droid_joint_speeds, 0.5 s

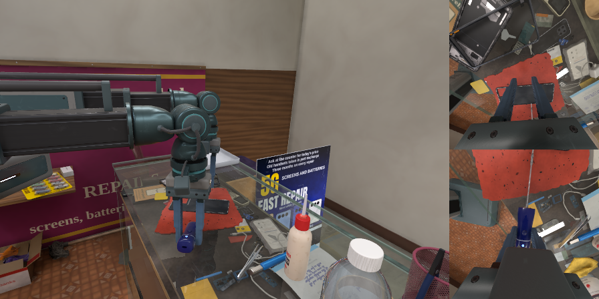R joints -36 100 144 -2 -91 -61, 571 205 39, 0 -4 -100, 99 14 0, 30. L joints 33 81 81 6 -93 -115, 524 454 40, 2 -11 -99, 99 14 0, 31. Torso joints 689. Camera 735 -211 378, -21 93 -31, 97 23 3

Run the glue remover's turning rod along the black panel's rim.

[0.01, 0.005, 0.004, 0.00, 0.00, -0.01, 0.71, 0.00, 0.000, 0.000, 0.00, 0.00, 0.00, 0.61, 0.000]
